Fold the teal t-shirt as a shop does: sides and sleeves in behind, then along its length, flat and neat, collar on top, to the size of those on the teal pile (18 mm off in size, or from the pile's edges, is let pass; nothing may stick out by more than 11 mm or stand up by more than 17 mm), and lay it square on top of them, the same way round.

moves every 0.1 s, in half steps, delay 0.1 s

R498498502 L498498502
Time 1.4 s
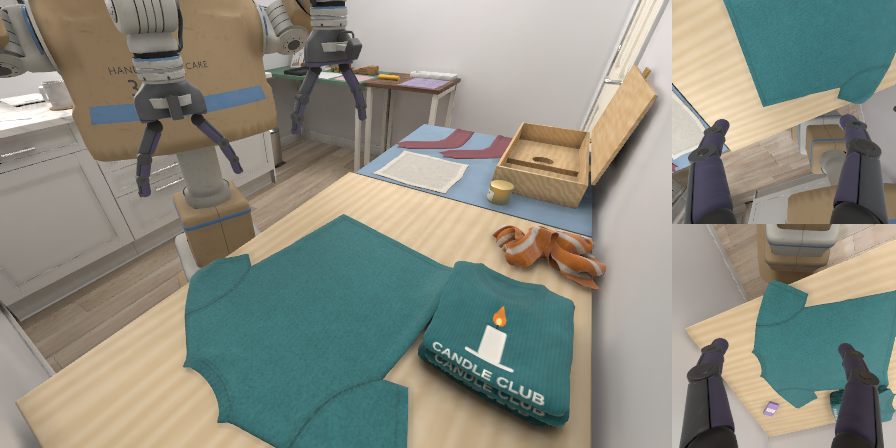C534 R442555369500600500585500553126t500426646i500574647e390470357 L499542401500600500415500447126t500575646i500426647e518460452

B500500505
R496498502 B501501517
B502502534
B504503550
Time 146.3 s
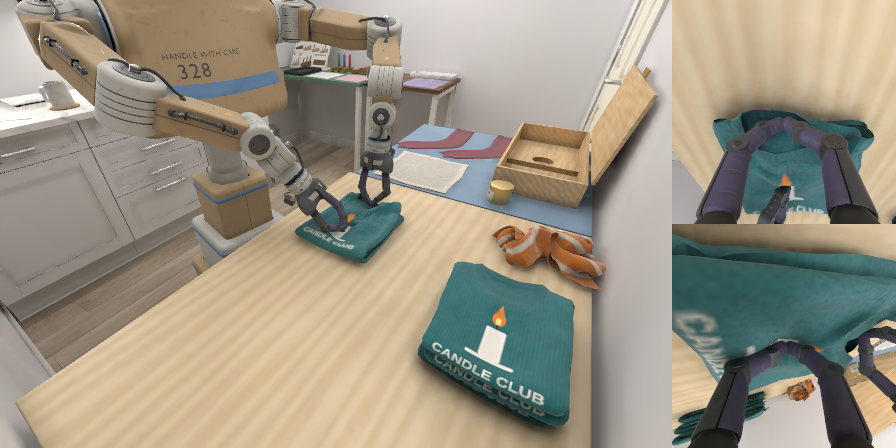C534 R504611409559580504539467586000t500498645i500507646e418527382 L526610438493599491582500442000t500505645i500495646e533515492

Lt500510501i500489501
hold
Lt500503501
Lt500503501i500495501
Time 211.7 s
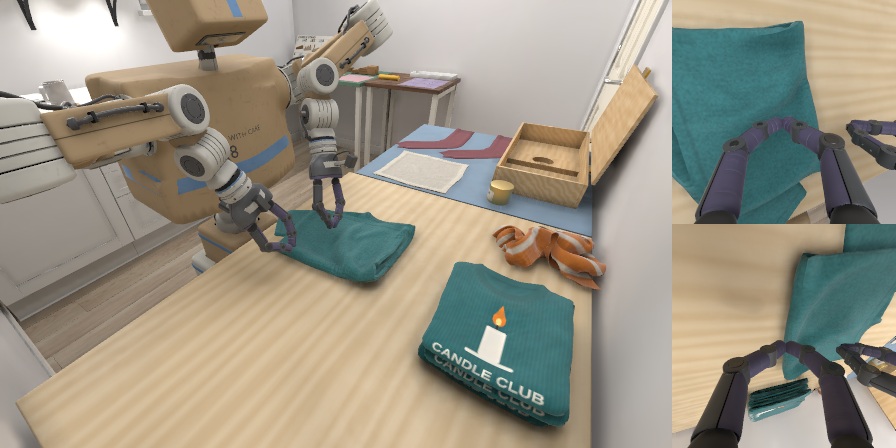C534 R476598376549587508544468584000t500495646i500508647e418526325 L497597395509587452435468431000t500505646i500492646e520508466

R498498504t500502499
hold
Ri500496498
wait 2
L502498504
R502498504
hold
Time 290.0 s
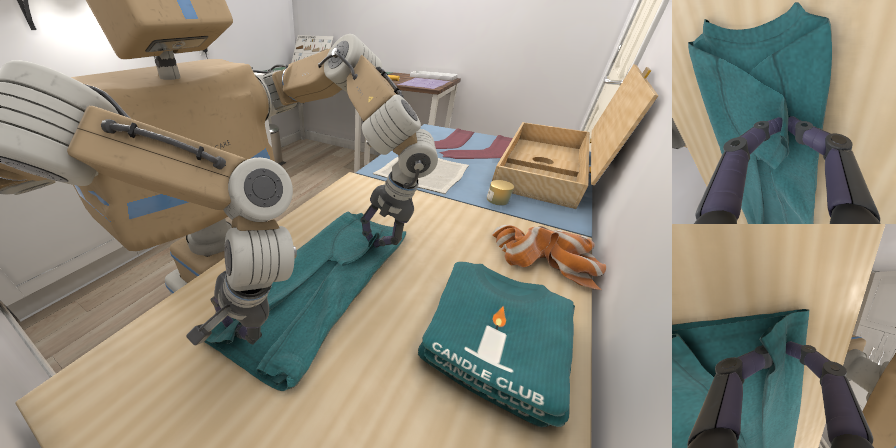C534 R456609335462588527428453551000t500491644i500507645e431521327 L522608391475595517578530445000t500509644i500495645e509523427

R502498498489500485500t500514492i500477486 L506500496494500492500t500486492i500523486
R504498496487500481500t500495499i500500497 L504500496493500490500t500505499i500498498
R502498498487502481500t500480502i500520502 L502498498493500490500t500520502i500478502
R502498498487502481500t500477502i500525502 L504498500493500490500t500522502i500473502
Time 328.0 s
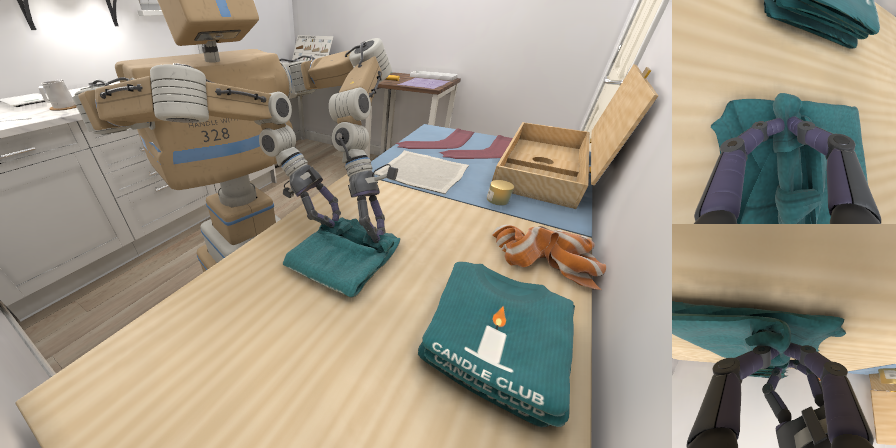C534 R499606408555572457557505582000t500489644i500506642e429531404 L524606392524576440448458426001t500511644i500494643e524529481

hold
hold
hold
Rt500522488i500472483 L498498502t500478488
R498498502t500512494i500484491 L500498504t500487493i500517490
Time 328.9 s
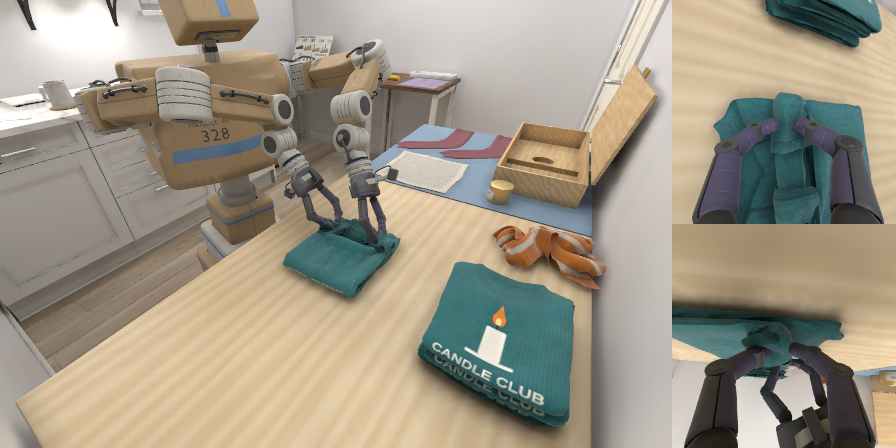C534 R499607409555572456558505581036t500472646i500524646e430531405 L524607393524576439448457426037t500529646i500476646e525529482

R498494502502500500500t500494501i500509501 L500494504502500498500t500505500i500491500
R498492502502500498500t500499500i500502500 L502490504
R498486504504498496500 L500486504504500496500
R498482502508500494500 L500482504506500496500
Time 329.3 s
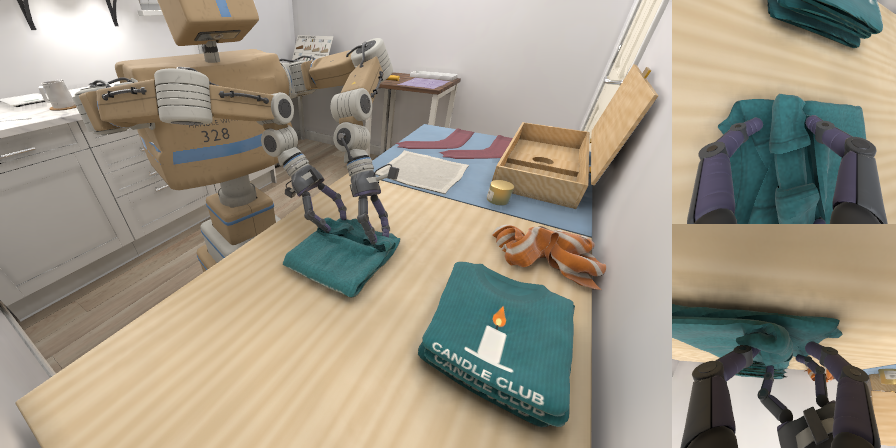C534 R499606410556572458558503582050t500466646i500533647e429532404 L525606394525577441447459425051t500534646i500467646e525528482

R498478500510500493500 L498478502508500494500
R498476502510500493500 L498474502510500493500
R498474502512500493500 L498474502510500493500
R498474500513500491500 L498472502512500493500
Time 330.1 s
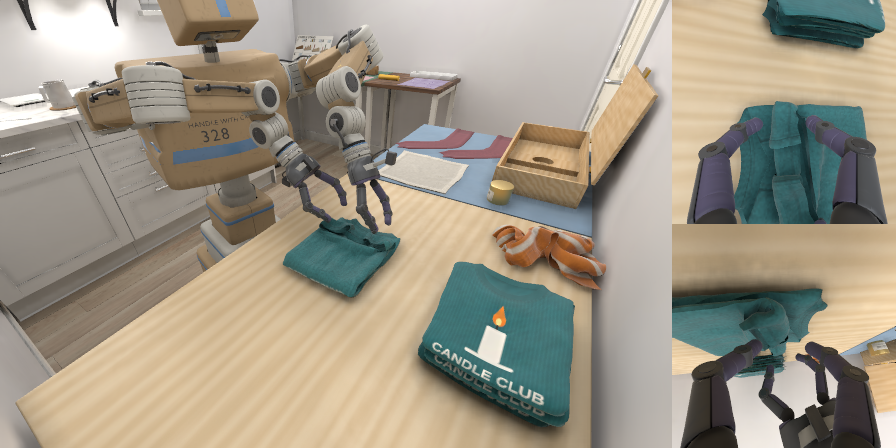C534 R499597410564571470557483581050t500466646i500533647e422529394 L525597394533581452444476421051t500534646i500467646e516520477

R498484502506500496500 L498484500
R498488502504500496500 L498488500504500498500
R498494502
hold
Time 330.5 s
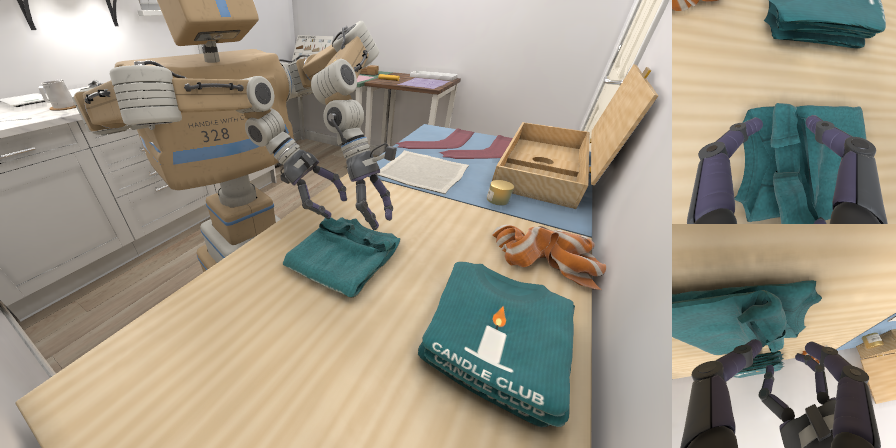C534 R500595410565570472556479580050t500466646i500533647e420528392 L525595394534582455443479420051t500534646i500467646e514519475

hold
hold
hold
L500496504
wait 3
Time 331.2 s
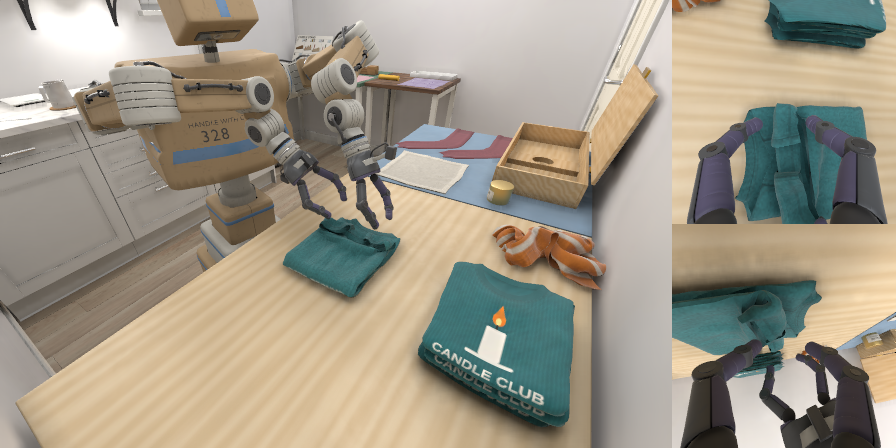C534 R500595410565571472556479580050t500466646i500533647e420528392 L526594394534582455443479420051t500534646i500467646e514519476

Rt500488500i500512500 L498498500500500498500t500512500i500488500
R496496502502500498500t500486500i500514500 L500500500t500523500i500477500
R494496500504500496500t500489500 L500502498502500498500t500520500
R490498495506502496500 L500502494502500498500
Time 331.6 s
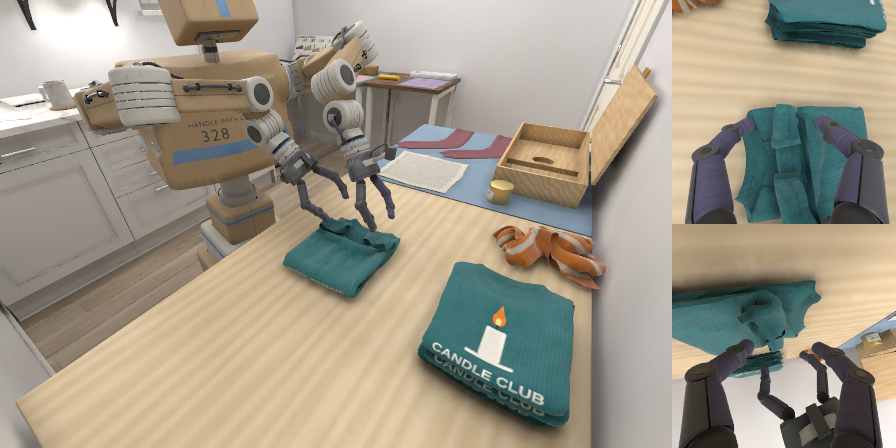C534 R499595410566570473556478580075t500453646i500545647e419529391 L526595394535582455443480420088t500553646i500449647e513519475

R486500493506502496500 L499504490504500496500
R484500493506500494500 L499504490504500494500
R484500493506500494500 L499506490504500494500
R486500493508500494500 L499506490504500496500
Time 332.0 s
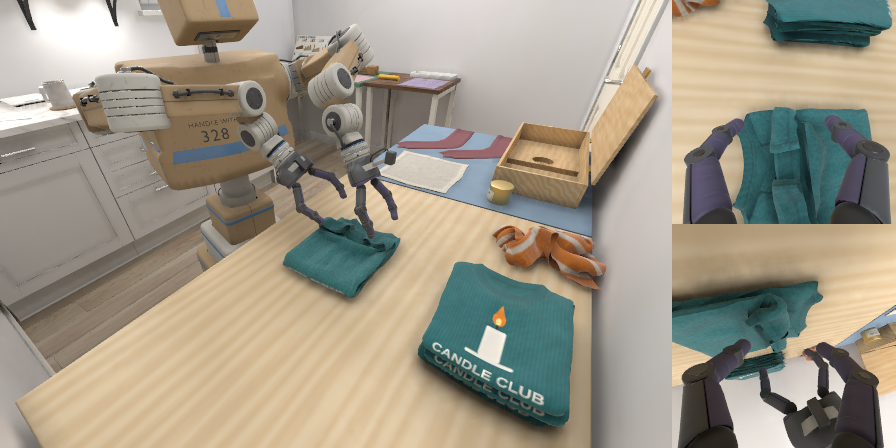C534 R497595408568569476556472578077t500452646i500546647e415530386 L526596391537583458443485420096t500556646i500444646e509521471

R488502495508500494500 L500508494506500496500
R490504497506500494500 L502508496504500496500
R492504498504500496500 L502510498504500496500
R494506498504500496500 L504512500504500496500
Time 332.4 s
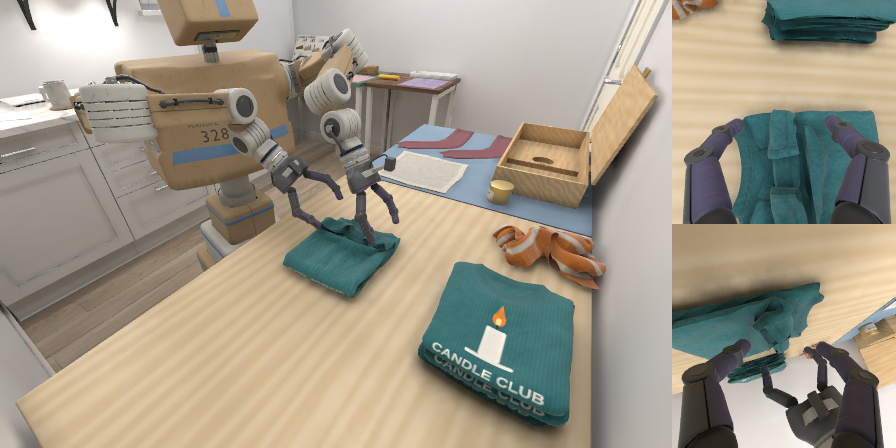C534 R495596407571568479555466577077t500452646i500547647e412533382 L527599390539583461442489419096t500557646i500444646e506523468

R494510500506500496500 L504514502504498496500
R494512500 L504518502504500496500
R494514500504500496500 L504520502504500496500
R496514502504500496500 L504520502
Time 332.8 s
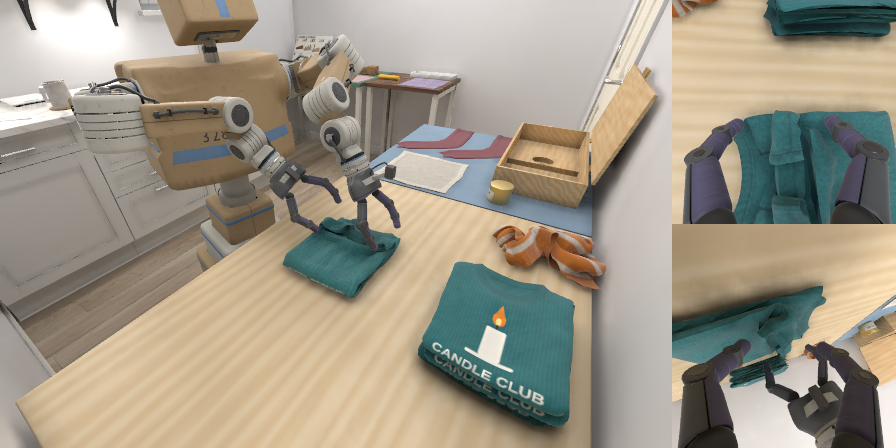C534 R494599406572567482554462575077t500452646i500547647e409536380 L528603390541584464442493419096t500557646i500444646e504526466

R496512502504500496500 L502516502502500498500
R498508504 L500512502504500496500
R498504504502500498500 L500506502504500496500
R500500506502500498500 L500500504504500496500
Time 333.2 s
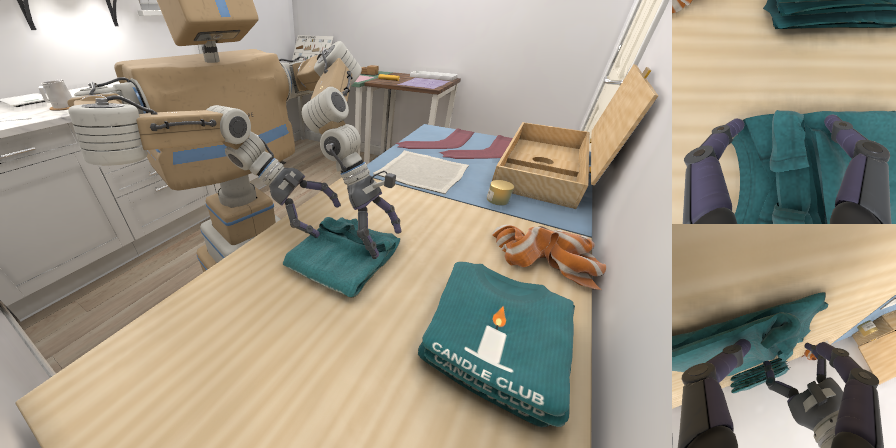C534 R494602406573566483553460574077t500452646i500547647e408539378 L528606389543584466442497418096t500557646i500444646e501529464

R501498510502500498500 L503496510504500496500e492514492
R505498514502500498500 L507494514506500494500
R511496519 L511494521506500494500
R513496523 L511494523506500494500
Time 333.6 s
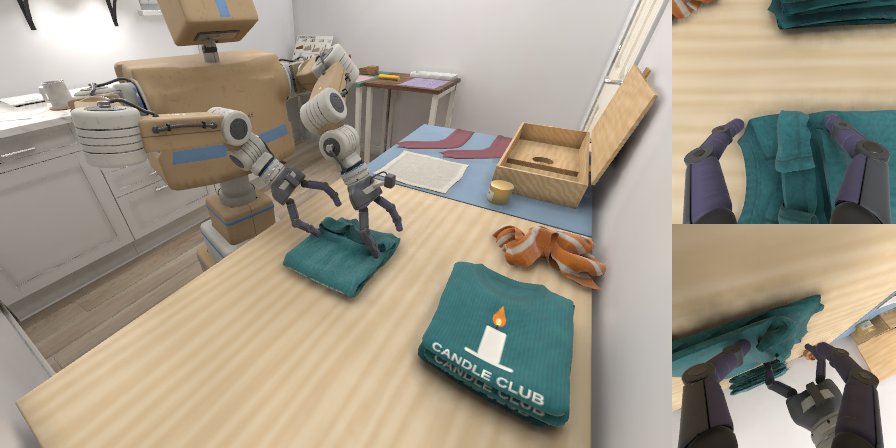C534 R495602409574565484553458574077t500452646i500547647e409540379 L530606391546583469442502418096t500557646i500444646e501530464

R515496525502500500500 L513494525506500496500
R515498525502500498500e517500515 L515494523508500496500
R515498525502500498500 L515492525508500494500
R515496523 L513492523506500494500
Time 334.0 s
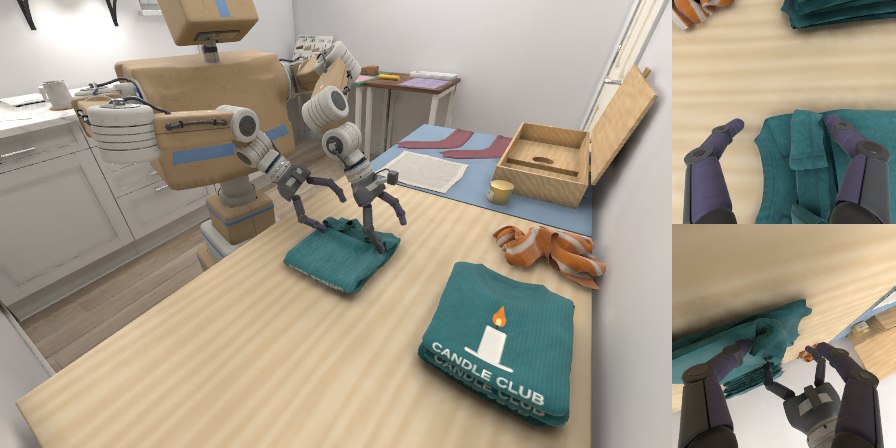C534 R498602413575565485552457573078t500452646i500547647e413540383 L533605396548583474442508419096t500557646i500444646e502528465

R513496523502500498500 L513494521506498494500
R513496523 L511496521506498494500
R513498519502500498500 L509496521506500496500
R513498521 L511494521506500496500
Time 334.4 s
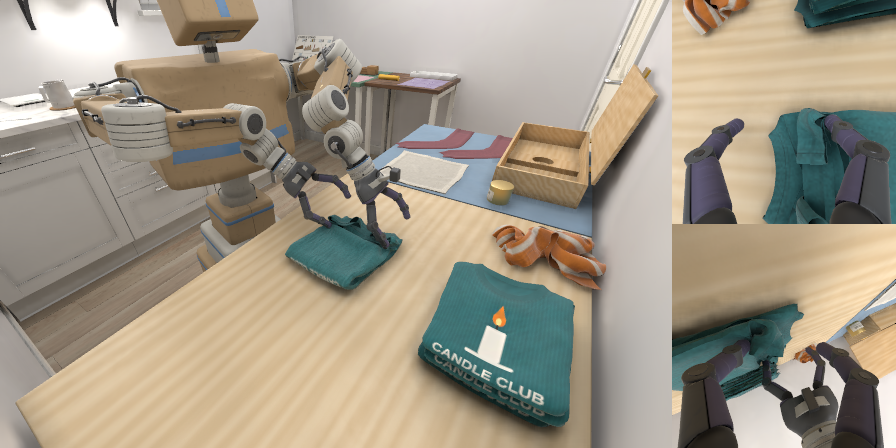C534 R502602417575564486552455573078t500452646i500547647e417541385 L536605400551583478443514419096t500557646i500444646e503527466

R513498521502500498500t500501500 L511494519506500494500
R513496523 L511496521506500494500
R513496521502500498500 L511496521506500496500
R513498521502500498500 L511496521506500496500
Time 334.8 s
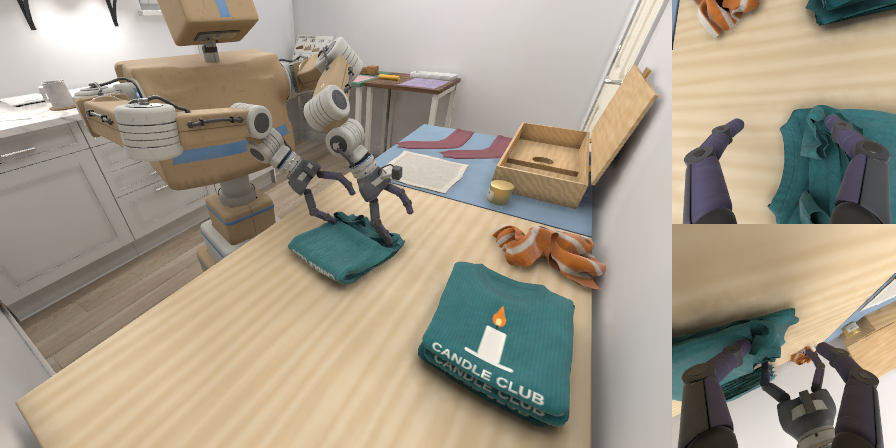C534 R505602421576564487552454572077t500453646i500547647e420542388 L538604403554582481443519420096t500557646i500444646e504527466

R513500523502500498500 L511498521504500496500
R515498523502500498500 L511498521504500496500
R515498523504500496500 L511498521
R513500521e509504511 L511500521504500498500
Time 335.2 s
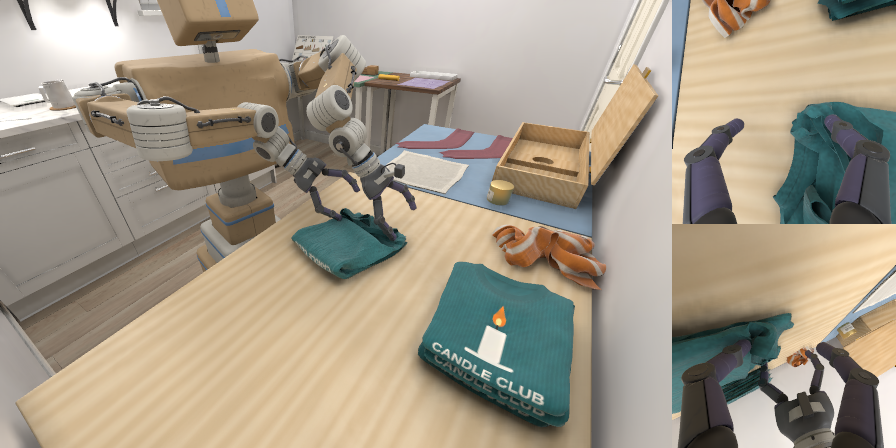C534 R508602426577563488551452571077t500453646i500547647e422543391 L541604407556581484444523421096t500557646i500444646e506526467

R513500521502500498500e511504513 L511500519
R513498519502500498500e509504515 L509498519
R509494517e507502512 L509494517
R505490514e508496508 L507490514
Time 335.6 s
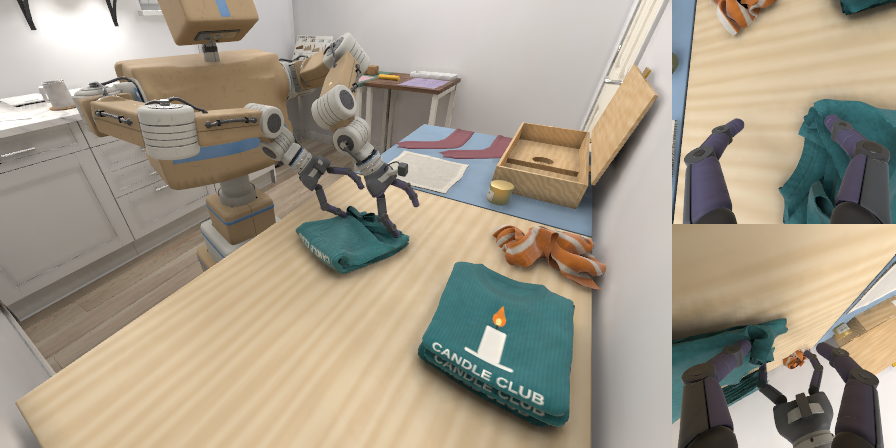C534 R511602429577562489551450570077t500453646i500547647e425543394 L544604411556581485444524421096t500557646i500444646e508524469

R505486512 L503488512
R504486508 L501486510
R502488506 L502486506
R498492504 L500490504
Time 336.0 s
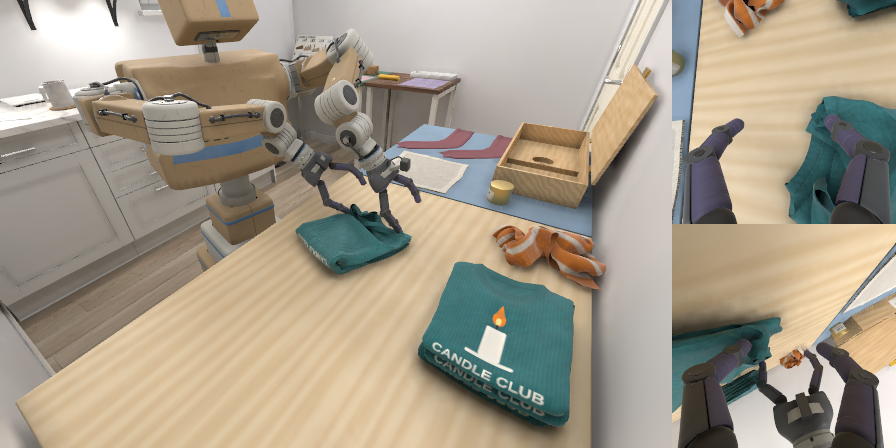C534 R512600431577562489551450570077t500453646i500547647e426542396 L545602412556581485444524421096t500557646i500444646e510523471

R498494502
hold
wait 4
R496496502t500504500i500495500 L496496500t500498500i500502500
R494494504 L494492498498498500500
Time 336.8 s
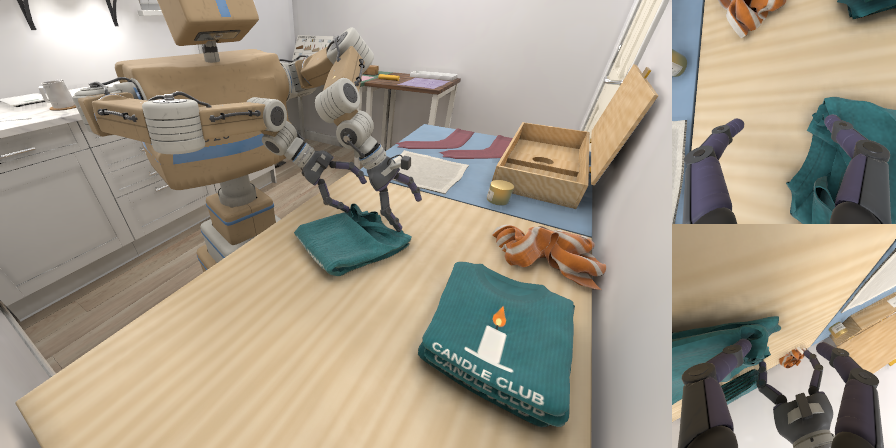C534 R512600431577562489550450570075t500454646i500546647e426542396 L545602412556581485444524421095t500556646i500445646e510522471

R490492503t500504500i500495500 L494486500
R488492505t500505500i500495500 L496480502496498502500
R484490505498498500500i500495500 L496476504496498502500
R482488503t500505500i500495500 L498476506496500502500
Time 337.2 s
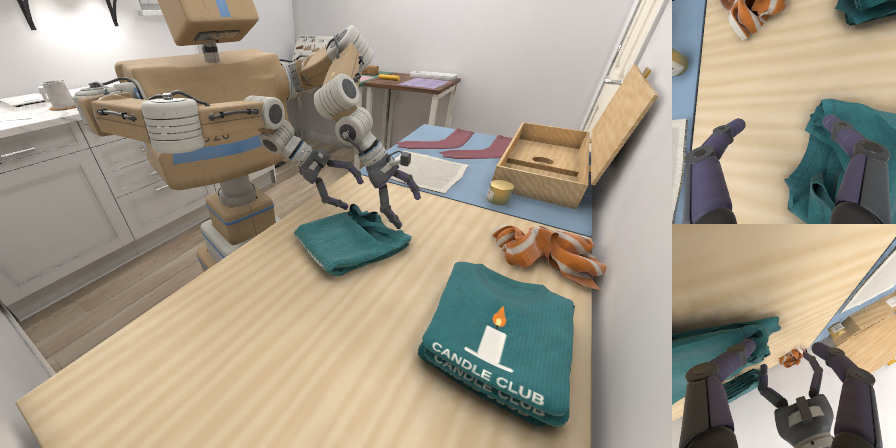C534 R510599432577562489550450571063t500460646i500539647e426541396 L544599412556581484445521419092t500555646i500446646e510520472

R480488501496496502500t500505500i500495500 L498480508496500504500
R478492497496494504500t500505500i500495500 L496482508496502504500
R478494493496494504500t500505500i500495500 L496486508498502504500
R477496489494494504500t500505500i500495500 L494488508498504504500
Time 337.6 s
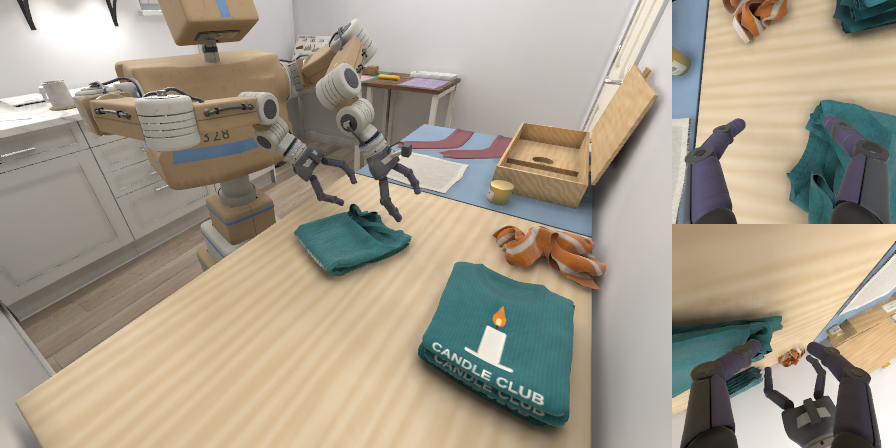C534 R506597431577563490548453574051t500466646i500534647e424539394 L543596413553582481443518420092t500555646i500446646e513517475

R475496482494492504500t500505500i500495500 L489490509500506508500
R473498478494492504500t500505500i500495500 L487490511501510510500
R472498470494494504500t500505500i500495500 L481492513501512510500
R470498464494494504500t500505500i500495500 L477492513503514512500
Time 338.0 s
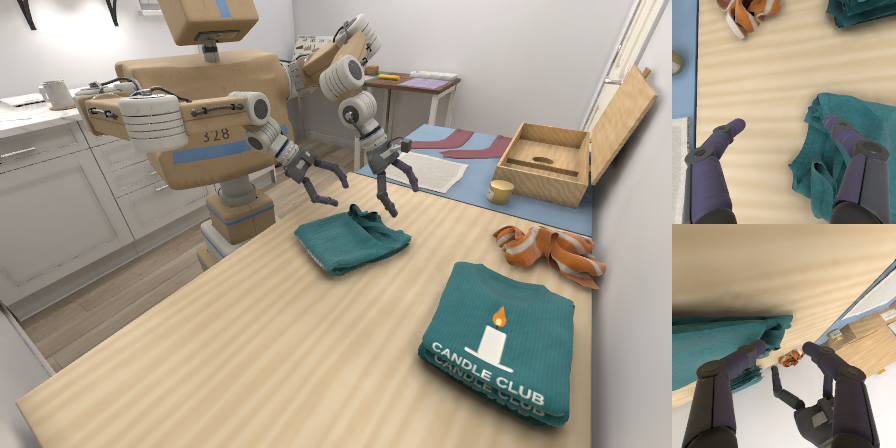C534 R501597427576565491545458578039t500472646i500528647e419538388 L541594415547585478437514423092t500555646i500446646e516515480

R470498460494494504500t500505500i500495500e462494464 L475492515505514514500
R470498460494492502500t500505500i500495500e458492461 L473492514505514514500
R472498462494492502500t500505500i500495500e458500463 L469494514505516514500
R474500464496494504500t500505500i500495500e462502470 L469496516505516512500
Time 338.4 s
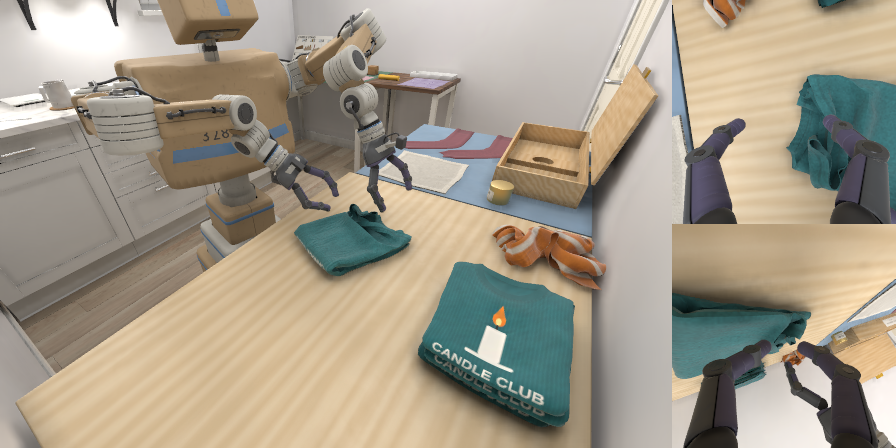C534 R495598418575566492542462583027t500479646i500522647e411537381 L535594418536590476428510431092t500555646i500446646e520513484

R480498469496494504500t500505500i500495500e465502476 L469494514505512510500
R485500475494494504500t500505500i500495500 L469496514505510510500
R489502479494492504500t500505500i500495500 L469496514504508508500
R493502484494492504500t500505500i500495500 L471498514
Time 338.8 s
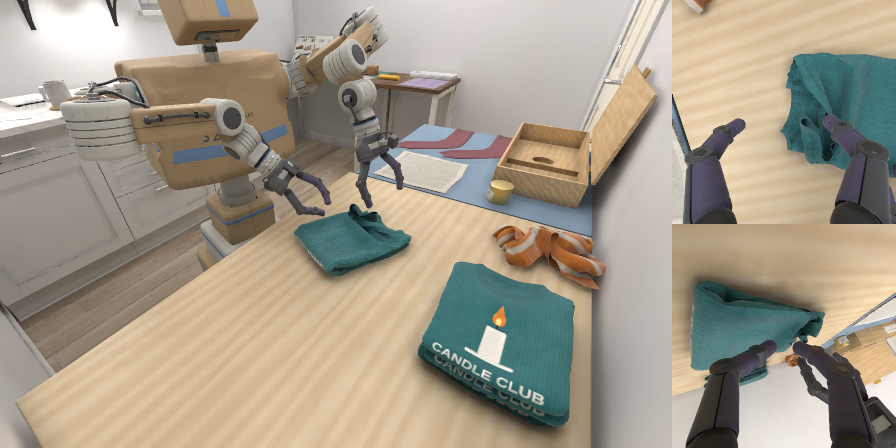C534 R492598412574567493539467586015t500485646i500516647e405537377 L529593420527593477422507438092t500555646i500446646e521512487

R495504488494494504500t500505500i500495500 L475500513
R497508488494494504500t500505500i500495500 L475500511
R497512490494494502500t500505500i500495500 L475502511
R497514490494492502500t500505500i500495500 L475506509
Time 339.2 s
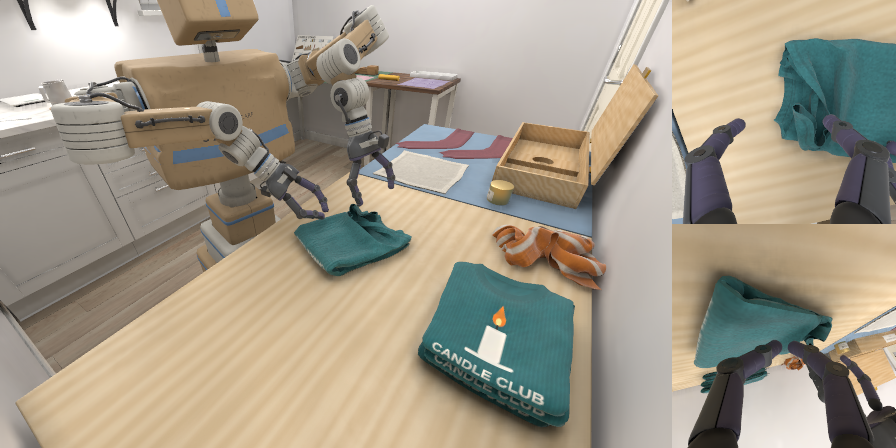C534 R491600409572569494535471589003t500491646i500511647e403538376 L524594423527593477422507438092t500555646i500446646e521511487

R496514492494492504500t500504500i500495500 L477508509
R496514492494494504500t500501500 L479510509
R498514496496494502500t500507497i500489495 L479510509
R500512498496494502500t500517491i500476486 L482510507
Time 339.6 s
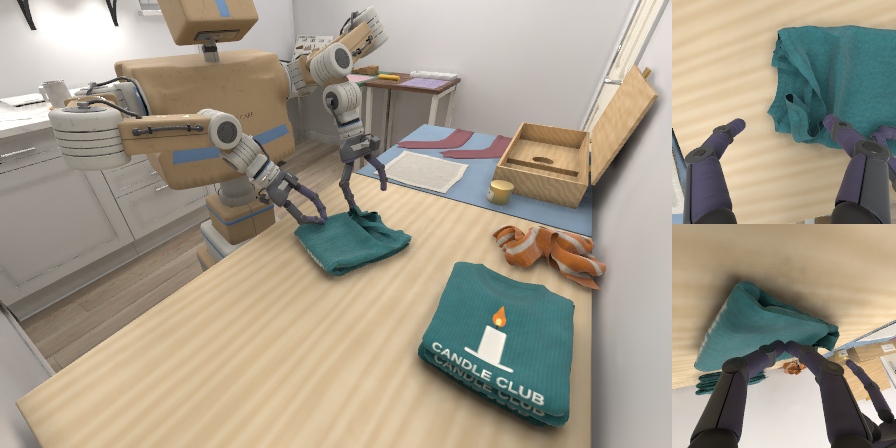C534 R491604407571570495531475592000t500494646i500507647e402540375 L520596424527593477422507438092t500555646i500446646e521512486

R500506498t500519489i500473483 L486508505
R500502500t500512494i500482491 L492504504
Rt500504498i500492497
Rt500501499i500497499 L498498502
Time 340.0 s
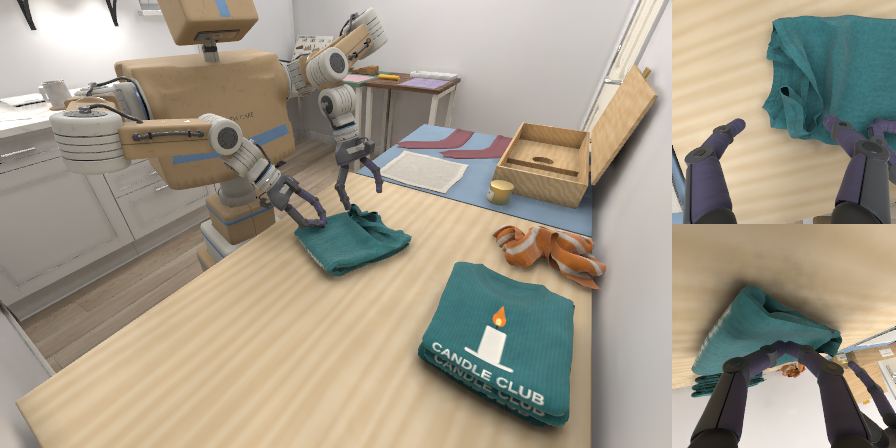C534 R491605407571570495530477592000t500495646i500507647e402541375 L518598424527593477422507438092t500555646i500446646e520512485

Rt500501499 L498498502
Ri500497498
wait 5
R500498502t500502499
R500500502
hold
R498500502
